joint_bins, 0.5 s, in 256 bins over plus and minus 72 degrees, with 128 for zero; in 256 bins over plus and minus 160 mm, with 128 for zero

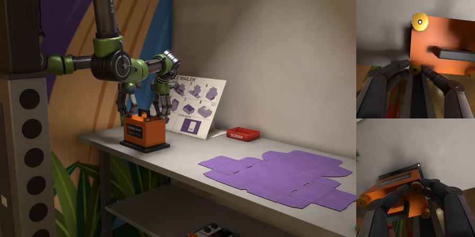R joints -14 0 95 36 -78 114, 465 -63 946, 0 -1 -100, -21 -98 1, 22, tips 0 -21 144, 12 18 145, -12 19 145. L joints -17 -11 105 38 -83 106, 380 63 945, 0 1 -100, 0 -100 -1, 24, tips 0 21 144, 12 -20 146, -12 -20 146. Torso joints 813. Base. Camera -584 -1236 1285, 68 70 -22, 72 -70 1

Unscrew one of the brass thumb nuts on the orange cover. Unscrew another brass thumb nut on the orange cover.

117 122 134 83 154 207 44 128 128 129 128 128 129 128 129 129 125 139 117 123 89 79 34 128 124 128 128 131 128 128 131 128 128 128 128 128
